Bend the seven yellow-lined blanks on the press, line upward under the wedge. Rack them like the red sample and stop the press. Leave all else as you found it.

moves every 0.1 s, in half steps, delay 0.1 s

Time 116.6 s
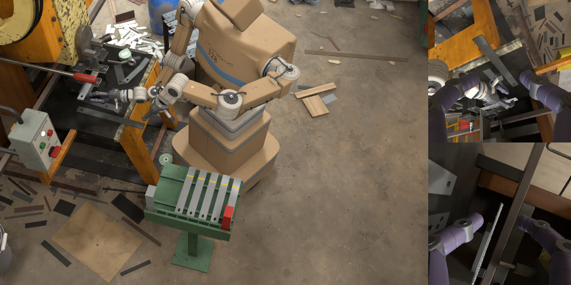C556 R370908583400509496493405469036t500474646i500526647e466887629 L447872532459588524436491424045t500531646i500469646e522811501

hold
hold
R486506501t500502500i500497500
R476506506500502500500t500505500i500495500
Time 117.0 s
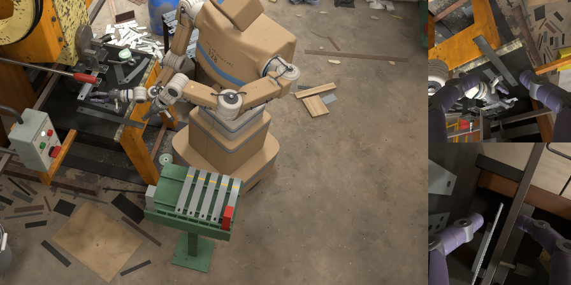C556 R370908583400509496493405469036t500474646i500526647e466887629 L447872532459588524436491424045t500531646i500469646e522811501

R467506509502502500500t500505500i500495500
R461506511504502498500t500505500i500495500
R461506509t500505500i500495500
R469506509t500505500i500495500
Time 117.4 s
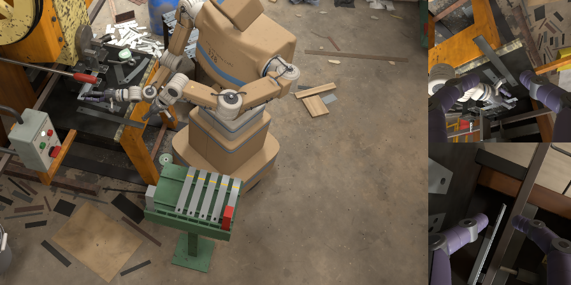C556 R364909585400509498492406468026t500479646i500521647e463885627 L447872532459588524436491424045t500531646i500469646e522811501

R478504504t500505500i500495500
R486504503500500500500t500505500i500495500
Rt500505500i500495500
R496504498t500505500i500495500
